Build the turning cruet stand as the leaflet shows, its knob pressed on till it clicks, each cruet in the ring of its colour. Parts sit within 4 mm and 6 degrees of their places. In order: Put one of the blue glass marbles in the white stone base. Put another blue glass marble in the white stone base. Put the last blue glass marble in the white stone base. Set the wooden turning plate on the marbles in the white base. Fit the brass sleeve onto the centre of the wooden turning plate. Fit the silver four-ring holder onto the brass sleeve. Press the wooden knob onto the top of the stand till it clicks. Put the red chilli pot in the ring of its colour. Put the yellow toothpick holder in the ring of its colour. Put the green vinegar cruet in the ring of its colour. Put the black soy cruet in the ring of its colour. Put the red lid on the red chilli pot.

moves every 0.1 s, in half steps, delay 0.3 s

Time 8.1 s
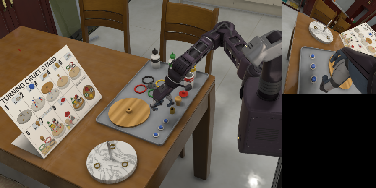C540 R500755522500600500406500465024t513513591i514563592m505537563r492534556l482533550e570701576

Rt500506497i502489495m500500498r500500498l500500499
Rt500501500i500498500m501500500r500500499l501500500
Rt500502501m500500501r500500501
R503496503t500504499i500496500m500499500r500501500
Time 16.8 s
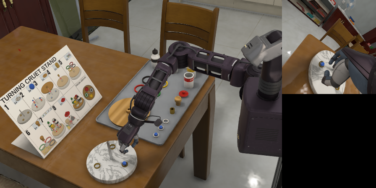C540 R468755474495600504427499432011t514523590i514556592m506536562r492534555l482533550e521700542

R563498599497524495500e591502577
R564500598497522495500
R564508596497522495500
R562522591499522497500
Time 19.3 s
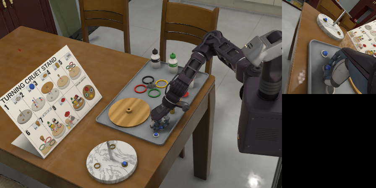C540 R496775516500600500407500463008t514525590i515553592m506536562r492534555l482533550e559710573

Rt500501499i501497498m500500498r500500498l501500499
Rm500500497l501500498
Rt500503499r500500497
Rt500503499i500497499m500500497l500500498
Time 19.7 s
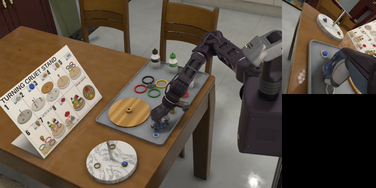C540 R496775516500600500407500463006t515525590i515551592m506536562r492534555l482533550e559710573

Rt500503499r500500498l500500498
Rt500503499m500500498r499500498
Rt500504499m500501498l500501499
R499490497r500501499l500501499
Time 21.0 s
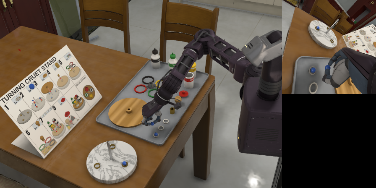C540 R485761508498600506406500467005t514526590i515550592m506538556r492535550l482534545e547704567

R410458440513510504500
R408458440511510504500
R408462440511508504500
R409468436513508504500e444484390
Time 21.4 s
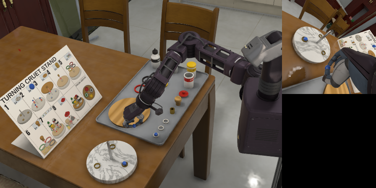C540 R467751497497599514404501474005t514526590i515550592m506538556r492535550l482534545e529697553

R411478428513508506500e450490379
R416488421513510506500
R431510420513508506500
R450536426511508505500
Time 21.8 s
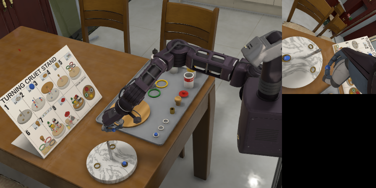C540 R449744486497597522402502480005t514526590i515550592m506538556r492535550l482534545e516693532

R469554444509506505500e485562407
R484556470507506504500e494564446
R495546490506504502500
hold
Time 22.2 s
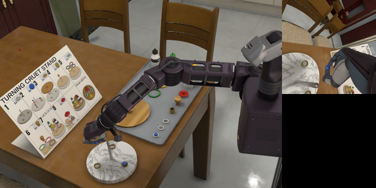C540 R435745470497595530401501486005t514526590i515550592m506538556r492535550l482534545e509696506

R503506499501500503500
hold
hold
R501520503
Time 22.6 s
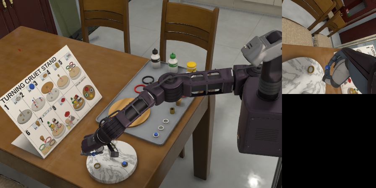C540 R432754466497594534401500489005t514526590i515550592m506538556r492535550l482534545e508705498

R501542503
R501558503e504548499
R503558499
R503548499
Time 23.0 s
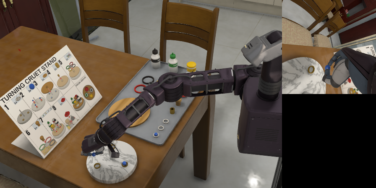C540 R432755466496594534401499489005t514526590i515550592m506538556r492535550l482534545e508706499

R503532499
R503522499
R501516498
R501510498
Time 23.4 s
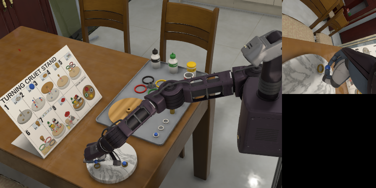C540 R432766467496594534401500489005t514526590i515550592m506538556r492535550l482534545e509714498

hold
hold
hold
hold
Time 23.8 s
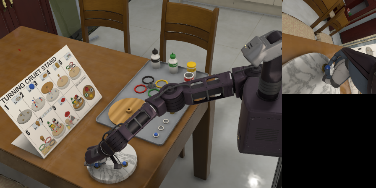C540 R432770467496594534401499489005t514526590i515550592m506538556r492535550l482534545e509716497

hold
R502498501t501504498i500497499r499501499
hold
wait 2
Rt501503499
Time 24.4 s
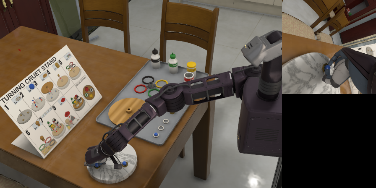C540 R432770467496594534401499489005t515526590i515550592m506538556r492535550l482534545e509716497

Rt500501500i500499500
Rt500499500i500501500
Rt500497500i500503500
Rt499495500i499505500
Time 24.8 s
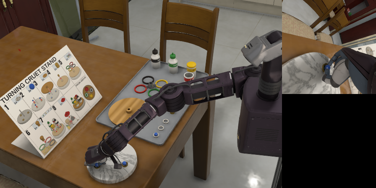C540 R432770467496594534401499489005t515526590i515550592m506538556r491535550l482534545e509716497

hold
Rt500499500i500504500m500500502r500500501l500500501
Rm500499504r500498503l500499503
R502496501m500499504l500499503
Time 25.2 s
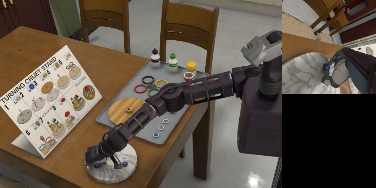C540 R432770467496594534401499489011t515522590i514554592m506538556r491535550l482534545e509716497

R502480501m500499504r500499503l501499503
R504460499500498500500i500498499r500500503l501500502
R515438492499494497500i500499499m500500502
R529428488495488496500l500500501
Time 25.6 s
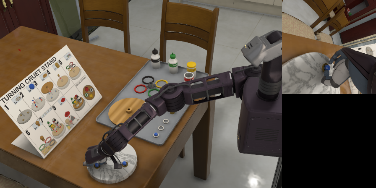C540 R432769467496594534401499489012t515522590i515557592m506536560r491534552l482533548e509716497

R553428479491480495500e499452563
R576438478489476495500
R593450489490472493500
R596466507490472493500
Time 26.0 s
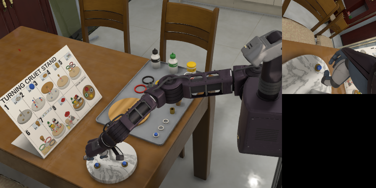C540 R436758465495595532401501483011t515522590i515556591m506536562r491534555l482533550e509711503

R592480535490474493500
R587490557488474492500
R579498577488472490500
R573504588488470490500
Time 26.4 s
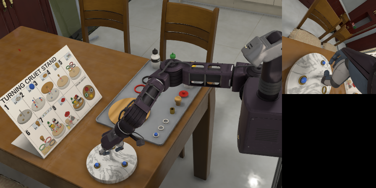C540 R453749464493597524406502465011t515522590i515556591m506536562r491534555l482533550e511704519

R570508591488470492500
R572510592488470492500
R575512588488470492500
R574518584488470492500
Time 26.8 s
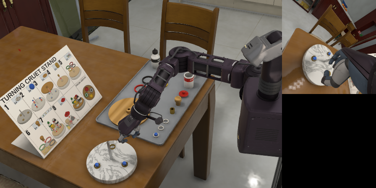C540 R468748479494599515415503447011t515522590i515556591m506536562r491534555l482533550e520706542

R570530578488470492500e594468574
R561540572490472493500
R542542553492480493500
R523544528494486494500
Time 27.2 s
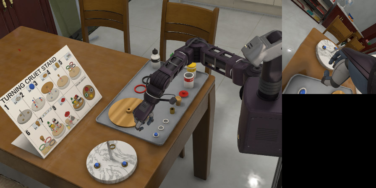C540 R483751497496600506428501431011t515522590i515556591m506536562r491534555l482533550e539709562

R507530511
hold
hold
hold
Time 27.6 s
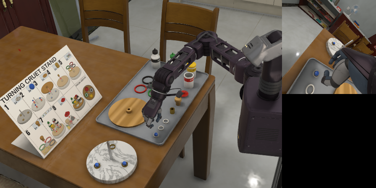C540 R490759506500600500438500422011t515522590i515556591m506536562r491534555l482533550e551707570

R499522497
R499546497
R499562497
R501560498
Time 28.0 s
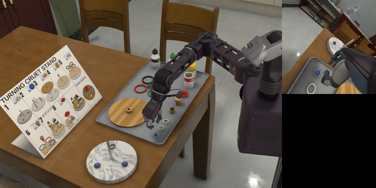C540 R491760506500600500438500422011t515522590i515556591m506536562r491534555l482533550e552708570

R501546496
R501530496
R501514498
hold
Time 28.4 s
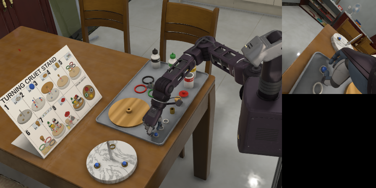C540 R490772506500600500438500422011t515522590i515556591m506536562r491534555l482533550e551713569

hold
Rt500505500i500496500
hold
Ri500496500
Ri501496500
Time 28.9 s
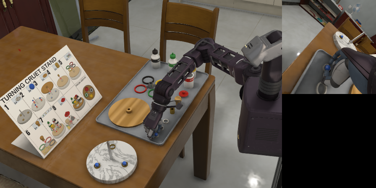C540 R490775506500600500438500422011t515522590i515556591m506536562r491534555l482533550e550715569

Rt500497500i500499500
Rt500500499i501498499m500500499r500500499l500500499
Ri500498499m500500497r500500498l501500498
Rt500503499i500497499r500500497
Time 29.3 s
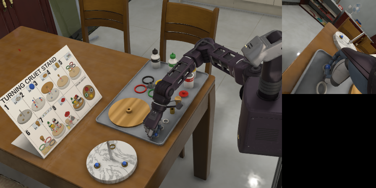C540 R490775506500600500438500422005t515527591i515552592m506536562r491534555l482533550e550715569

Rt500503499m500500497l501500498
Rm500500497r500500498l500500498
Rt500503499i500497499r500501498
Rm500500498l500501498
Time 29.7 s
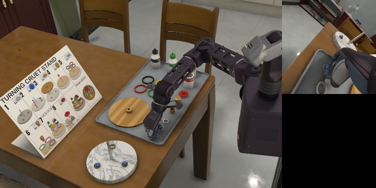C540 R490775506500600500438500422005t515526590i515550591m506536560r491534553l482533548e550715569

hold
Rt500503499m500501499r500501499
Rl500501499
R499500496
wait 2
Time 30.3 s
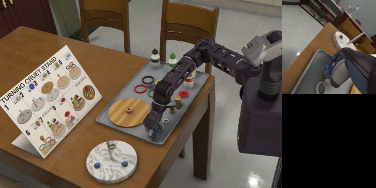C540 R490775506500600500438500422005t515526590i515550591m506537556r492535550l482534545e550715569

hold
R501484498
R495464496
R474442488e483472495
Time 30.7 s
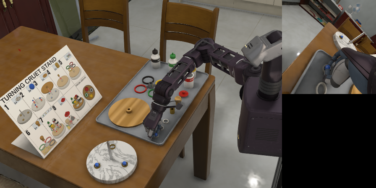C540 R490775505500600500438500422005t514526590i515550591m506537556r492535550l482534545e550715568

R452432479500502500500e462468482
R430432470502504501500e443470467
R417438465502504501500e432470456
R409446463500504500500
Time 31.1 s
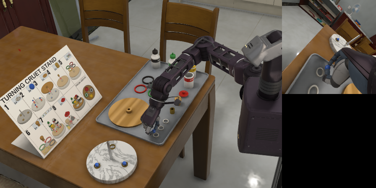C540 R487767504500600500438500422005t514526590i515550591m506537556r492535550l482534545e549713568

R407452462500506500500
R405458462
R405464462501504503500
R411480464501504503500
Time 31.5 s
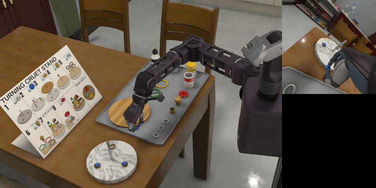C540 R470755498501600500435501424005t514526590i515550591m506537556r492535550l482534545e536707560

R420498467499506502500
R448520478
R472530489
R490524497
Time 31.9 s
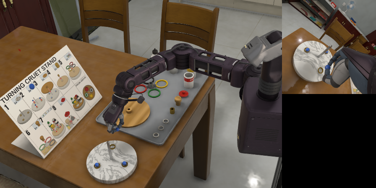C540 R452749491501600500433501426005t514526590i515550591m506537556r492535550l482534545e523705546

hold
R503502499
hold
hold
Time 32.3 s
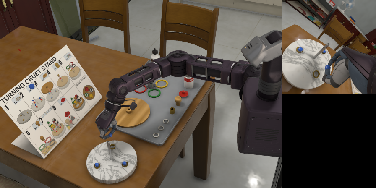C540 R446754489500600500432500427005t514526590i515550591m506537556r492535550l482534545e518708538

hold
R501520498
R500540500
R500558500e499524496
R500558500
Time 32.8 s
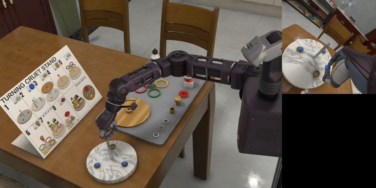C540 R446754489500600500432500427005t514526590i515550591m506537556r492535550l482534545e519708539

R501546498
R501530498
R501520498
R501516496
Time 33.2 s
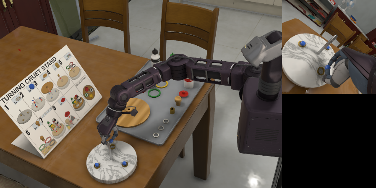C540 R446764489500600500432500427005t514526590i515550591m506537556r492535550l482534545e518713538

R501510496
hold
hold
R503498499
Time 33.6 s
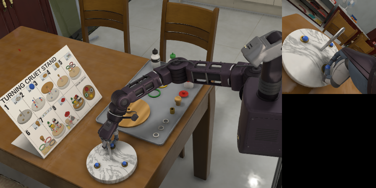C540 R446769489500600500432500427005t514526590i515550591m506537556r492535550l482534545e518716537

hold
Rt500502499i500498499
Rt500501500i500499500
Rt500498500i500502500
Rt500495501i500505500
Rt500495500
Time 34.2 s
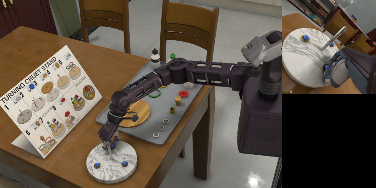C540 R446770489500600500432500427005t514526590i515550591m506537556r492535550l482534545e519716537

Rt500498500i499504500m500500502r500500501l500500501
Rm500499504r500500502l500499503
Rm500499504r500500503
R501490498m500500504r500500502l500500502
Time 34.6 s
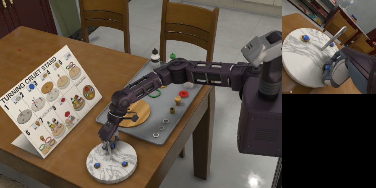C540 R446770489500600500432500427011t514522591i515554591m506537556r492535550l482534545e519716537

R501472498r500500502l500500501
R503452505l500500501
R507438517502502501500
R515436538r500500501l501500501
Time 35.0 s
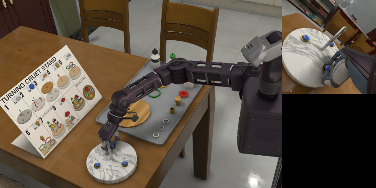C540 R446770489500600500432500427011t514522590i514556592m506536560r492535553l481534548e518716537

R523444566500504500500
R529454589500506500500r500499501e543474564
R530464598500506500500e549476564
R532470600501504498500m499500501l500499501
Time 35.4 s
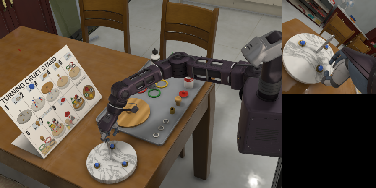C540 R447759493500600501431500427012t514522590i514556592m506537562r492535554l482534549e520711541

R533476601501504498500r500499501
R533482603500506500500
R533488603500506500500
R532498600
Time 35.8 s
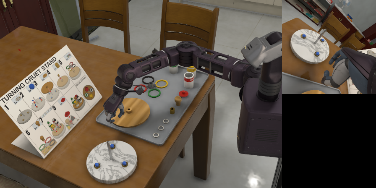C540 R453751512500600500429500430012t514522590i514556592m505537562r492534555l482533549e529706553

R530510591500504500500e539504531
R523524572
R514532542500504500500
R507530517
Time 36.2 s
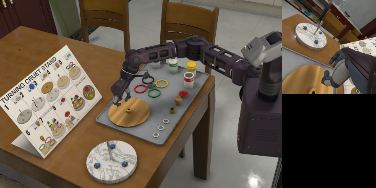C540 R459749532500600500427500432012t514522590i514556592m505537562r492533556l482533550e539707562

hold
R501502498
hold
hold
